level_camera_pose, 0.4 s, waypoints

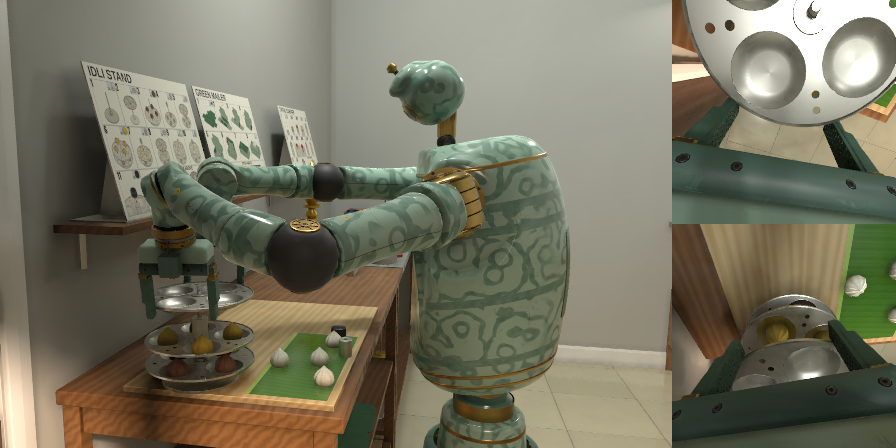R -243 277 1129, -2 99 -15, 100 1 -7, 96. L -256 278 940, 2 99 16, 100 -1 -6, 96. Base. Camera 448, 0 14 99, 100 -1 0
R439569532498599485600501493096 L436570485502599516600499494096 B500500500

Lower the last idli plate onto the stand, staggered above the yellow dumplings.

R440577531497599484600502494095 L436577486501599517600500494095
